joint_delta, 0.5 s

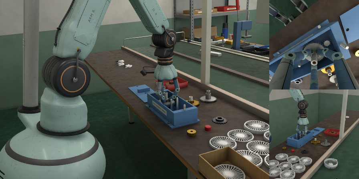R joints -1 14 122 -1 34 -12, 376 9 55, -1 0 -100, 97 24 -1, 20, tips 0 -18 146, 16 9 146, -15 9 146. Torso joints 155. Camera -306 -776 466, 53 78 -33, 82 -58 -7

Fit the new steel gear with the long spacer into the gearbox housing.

R500522505500472500485t500516492i480489488m519487487
